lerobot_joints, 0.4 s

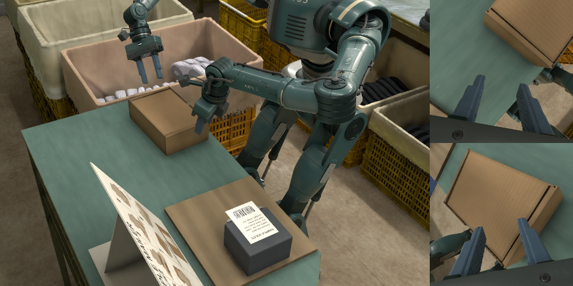R joints 77 70 -94 102 125 -52 -31, 442 -229 129, 8 69 -72, 72 -54 -44, 42. L joints 88 41 -97 111 89 -64 10, 425 78 137, 5 -31 -95, -87 -49 11, 42. Torso joints 413. Base. Camera 972 1055 966, -40 -67 -62, -87 50 2
{"right_j1.pos": 76.8, "right_j2.pos": 69.7, "right_j3.pos": -93.6, "right_j4.pos": 101.5, "right_j5.pos": 124.6, "right_j6.pos": -52.3, "right_j7.pos": -31.3, "right_grip.pos": 38, "left_j1.pos": 87.8, "left_j2.pos": 40.9, "left_j3.pos": -97.5, "left_j4.pos": 111.2, "left_j5.pos": 88.7, "left_j6.pos": -64.0, "left_j7.pos": 10.0, "left_grip.pos": 38, "t1.pos": 413.3, "forward.pos": 0.0, "left.pos": 0.0, "turn_left.pos": 0.0}

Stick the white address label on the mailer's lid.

{"right_j1.pos": 78.1, "right_j2.pos": 61.7, "right_j3.pos": -91.4, "right_j4.pos": 93.9, "right_j5.pos": 119.1, "right_j6.pos": -61.1, "right_j7.pos": -49.2, "right_grip.pos": 22, "left_j1.pos": 93.3, "left_j2.pos": 47.1, "left_j3.pos": -100.9, "left_j4.pos": 109.3, "left_j5.pos": 89.7, "left_j6.pos": -75.0, "left_j7.pos": 21.7, "left_grip.pos": 49, "t1.pos": 413.9, "forward.pos": -0.1, "left.pos": 0.1, "turn_left.pos": 0.0}
